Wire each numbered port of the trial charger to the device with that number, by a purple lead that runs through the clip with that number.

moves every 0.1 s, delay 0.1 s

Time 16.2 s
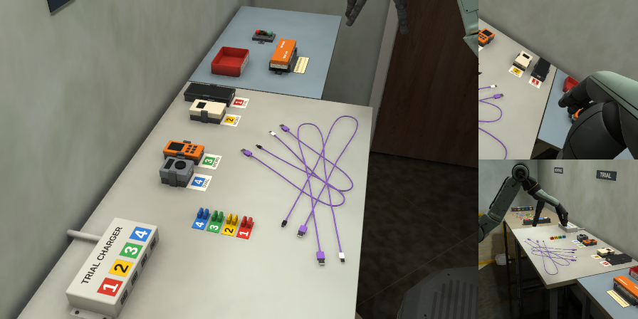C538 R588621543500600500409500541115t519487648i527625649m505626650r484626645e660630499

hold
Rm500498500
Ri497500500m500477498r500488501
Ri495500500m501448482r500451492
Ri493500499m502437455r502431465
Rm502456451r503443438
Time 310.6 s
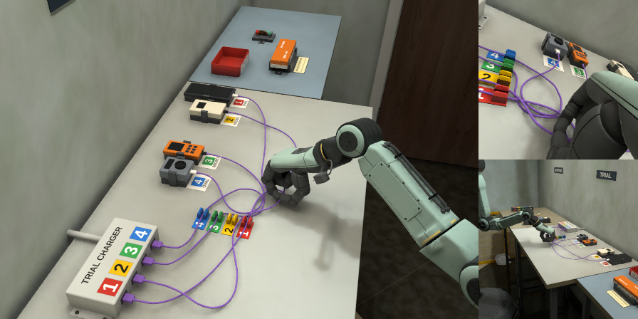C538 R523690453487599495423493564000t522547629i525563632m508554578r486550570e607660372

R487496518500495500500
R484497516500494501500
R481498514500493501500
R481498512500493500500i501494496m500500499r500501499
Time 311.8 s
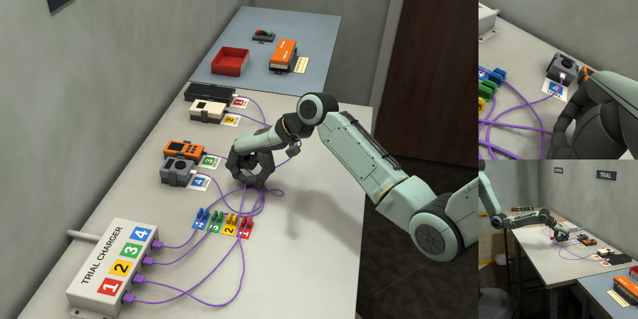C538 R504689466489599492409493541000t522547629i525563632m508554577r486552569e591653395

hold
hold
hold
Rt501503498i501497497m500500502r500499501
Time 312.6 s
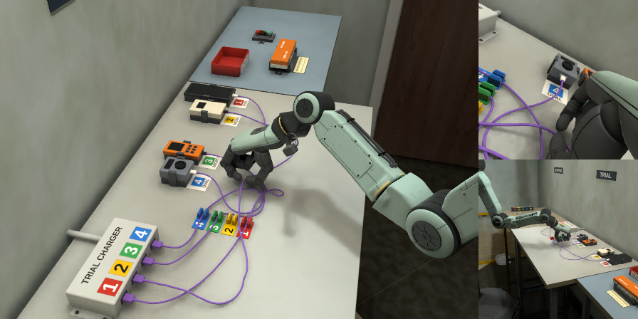C538 R503689466489599492409493540005t522539629i524573630m508553583r486549575e589652396

Rt500495499m500500506
hold
hold
hold
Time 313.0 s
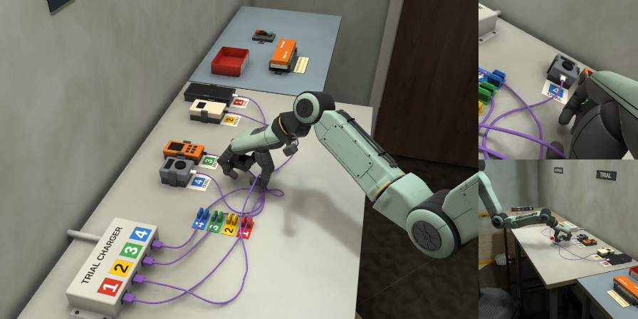C538 R503689466489599492409493540016t522532628i523581630m508552589r486548580e589652396

hold
R506500498
R512501496
R515501495
R516500495
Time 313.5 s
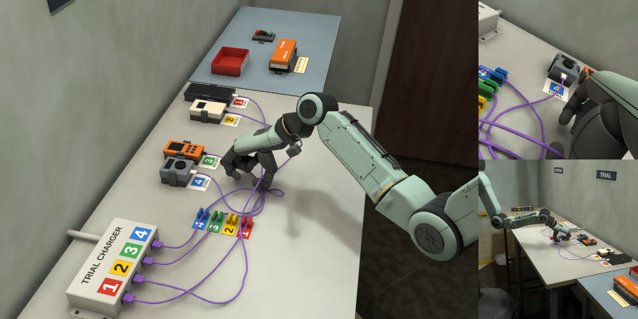C538 R505689465489599492409493540016t522532628i523581630m508552590r486548580e591653395

R515500496
R514500496
R515500496
R516501495
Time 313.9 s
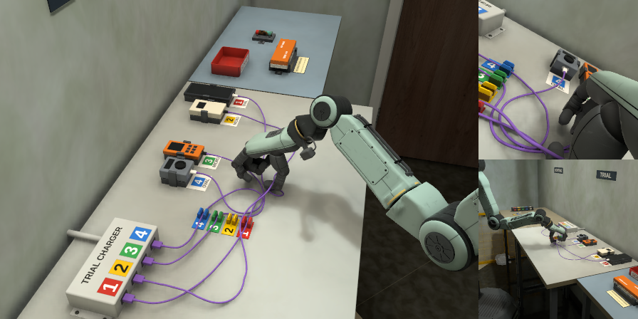C538 R512689463488599492409493540016t522532628i523581630m508552590r486548580e595655391

R515500495
R514500495
R514500496
R513500496
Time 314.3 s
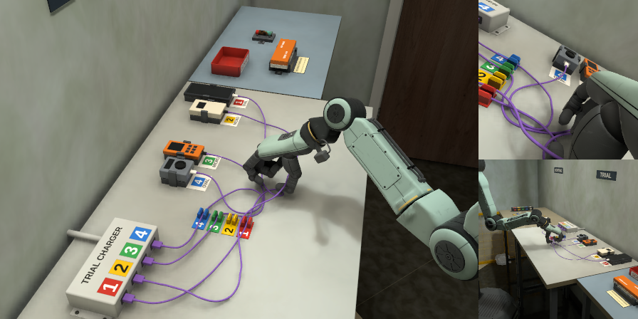C538 R519689461488599492409493540016t522532628i523581630m508552590r486548580e599657387

R508501498
R502500500
hold
hold
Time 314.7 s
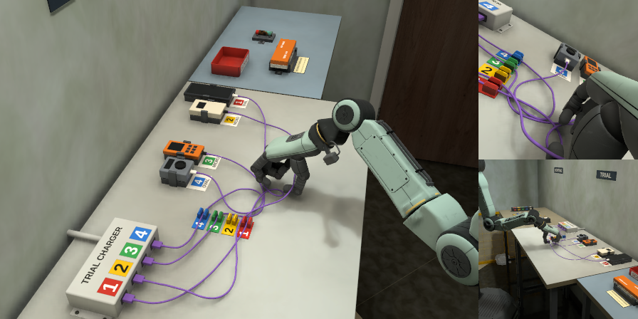C538 R522689460488599492409493540016t522532628i523581630m508552590r486548580e601657386

hold
R500497501t500498500i500502500
R499495502t500495500i499506500
R498494502t500491501i499508500
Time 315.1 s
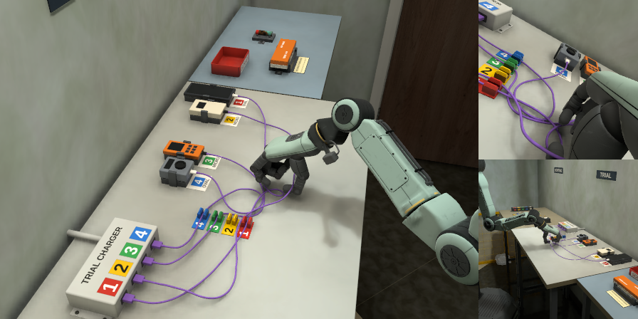C538 R522689460489599492409493540017t522531628i523581630m508552590r486548580e600657386

R498495502t497489507i498510506
R499494502t495486513i497510511
R499494502t494487514i498506512
R499494503t497495508i499505508
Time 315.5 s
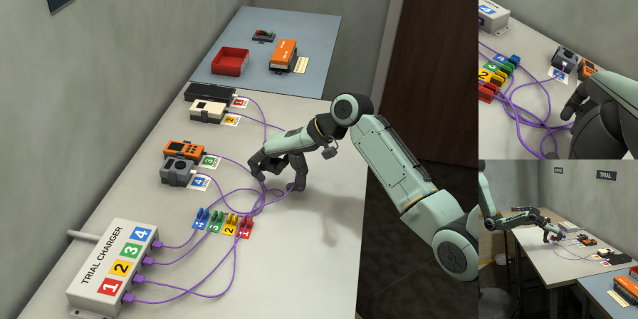C538 R521686461489599492409493540036t520518636i520594637m508552590r486548580e600657388

R498495502500500499500t500501503
R499497501i500501501
Rt502501500
Rt502500499
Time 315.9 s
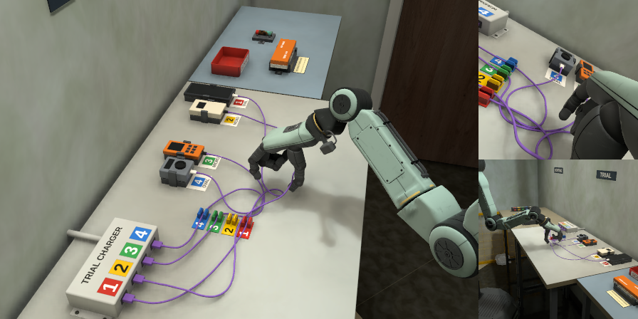C538 R521685462490599492409494540043t518514645i519599645m508552590r486548580e599656389

hold
hold
R502498507498500496500
R504497514496500491500
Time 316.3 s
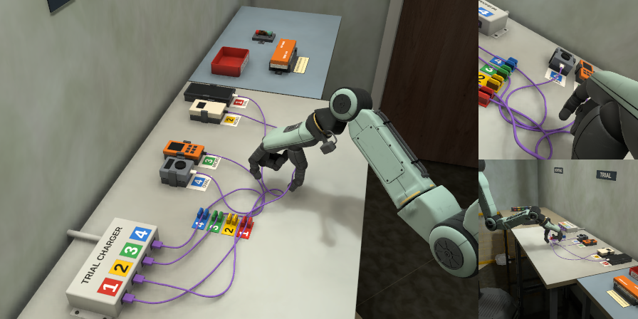C538 R521684462490599491409495540043t520514644i519599645m508552590r486548580e599656389

R505496519495500488500
R507496520494500488500
R508495520495500490500
R509494520497500493500
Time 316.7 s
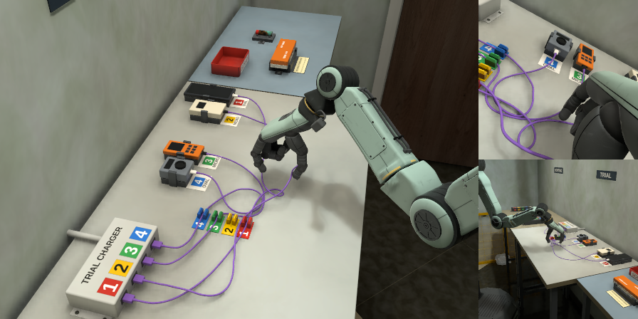C538 R525683470506598483409513540043t520514644i519599645m508552590r486548580e592651400

R510494521498501495500
R511495522499501497500
R511496523500501498500
R511496522500501499500
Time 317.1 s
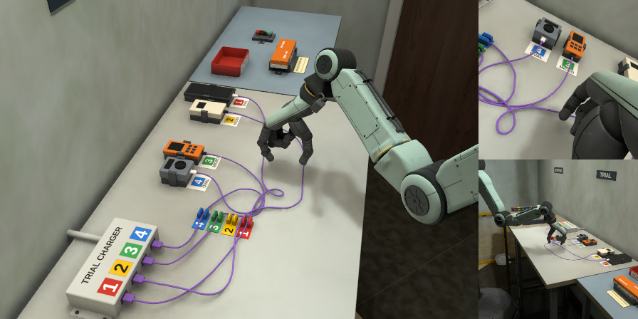C538 R529681480513597480411520540043t520514644i519599645m508552590r486548580e589646410

R511496520500502500500
R509496517
R505497510
hold
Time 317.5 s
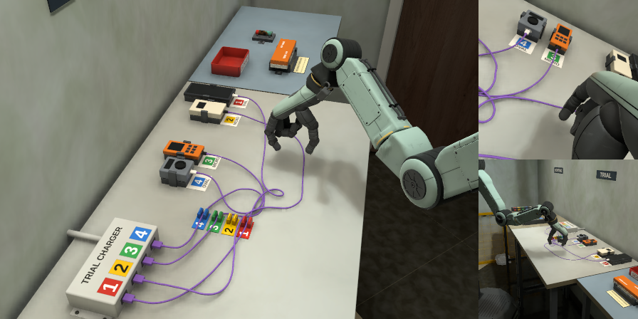C538 R534679488513597479412521542043t520514644i519599645m508552590r486548580e590642416

hold
hold
hold
R499501494501505501500t500502498i500498497
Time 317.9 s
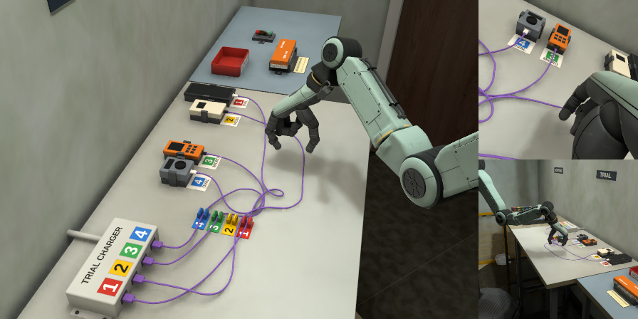C538 R534679488513597479412520542043t520514644i519599645m508552590r486548580e590642417

R497501487502511503500t501506490i501495491
R495502478503517504500t502509486i502493487
R493502472504522505500t502509489i502492490
R492502470505524505500t502509495i502491495
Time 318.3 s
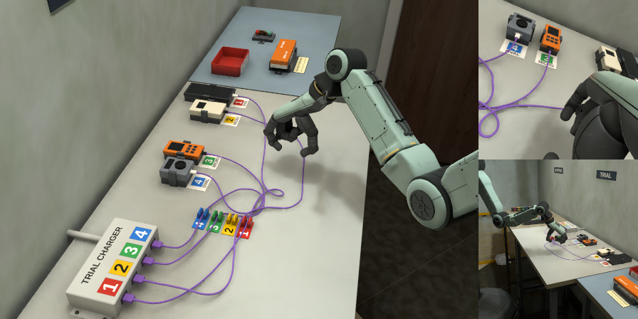C538 R532679481504598481421515560031t521522632i521591633m508552590r486548580e592647408

R492502470505525504500t501509498i502490498
R492503469505525504500i501491499
R492503469506525504500
R492503469506524503500t500504500i500495500
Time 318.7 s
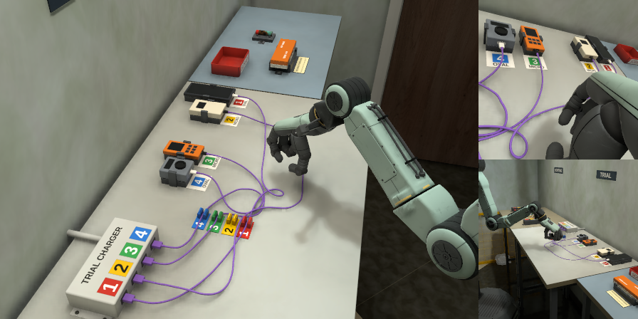C538 R528680468492599490449504586015t522532629i523579630m508552590r486548580e597656388

R491503470506523502500t500502500i500500501
R491504473505521502500t500499499i500497499m500500499r500500499
R493505476504519501500t500498500i500499500m499500500r500501500
R494507481503516501500t500502500i500498500r500500501
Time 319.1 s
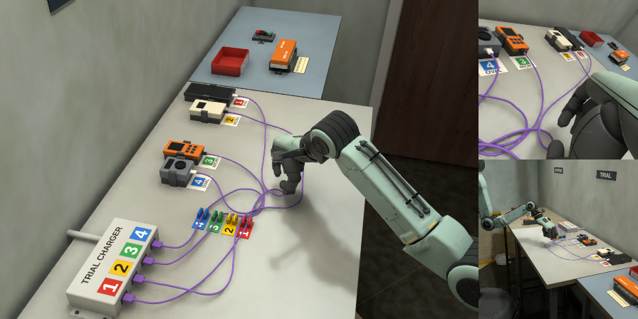C538 R524682456487599503480494598012t522533628i523576630m508552589r486548579e602659374

R494509484501513500500t500504500r500500501
R495510487500511500500t500501500
R496508490500509500500t500502499i501496499m501500499r500500498
R498505494t500500501i500499500m501500500r500500499
